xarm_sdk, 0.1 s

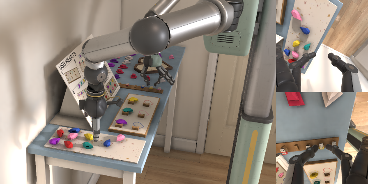R 360 -281 838, -6 14 -99, -100 0 7, 19, tips 0 -19 145, 23 102 129, 0 17 146, -23 103 129. L 446 361 918, 2 -5 -100, -39 92 -5, 33, tips 0 26 145, 23 -102 129, 0 -25 146, -23 -103 129. Base. Camera 77 1500 1669, 17 -88 -44, -97 -22 5
right.set_servo_cartesian([359.9, -280.6, 838.4, 176.2, 8.1, -90.7])
right.set_gripper_position(127)
right.move_thumb(0.0, -19.1, 144.5)
right.move_index(23.0, 102.4, 129.3)
right.move_middle(0.0, 17.4, 146.2)
right.move_ring(-23.0, 102.7, 129.2)
left.set_servo_cartesian([445.6, 361.0, 917.8, -177.1, 0.1, -156.9])
left.set_gripper_position(219)
left.move_thumb(0.0, 25.7, 144.5)
left.move_index(23.0, -102.2, 129.4)
left.move_middle(0.0, -24.5, 146.5)
left.move_ring(-23.0, -102.7, 129.0)
base.move(0.0, 0.0, 0.0)

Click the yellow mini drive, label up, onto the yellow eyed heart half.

right.set_servo_cartesian([360.0, -279.8, 826.1, 176.2, 8.1, -90.3])
right.move_thumb(0.0, -19.1, 144.0)
right.move_index(23.0, 102.3, 129.4)
right.move_middle(0.0, 17.3, 146.0)
right.move_ring(-23.0, 102.6, 129.3)
left.set_servo_cartesian([445.8, 361.0, 917.7, -177.1, 0.1, -156.9])
left.set_gripper_position(218)
left.move_index(23.0, -101.8, 129.8)
left.move_middle(0.0, -23.3, 146.3)
left.move_ring(-23.0, -103.4, 128.6)
base.move(0.0, 0.2, 0.0)
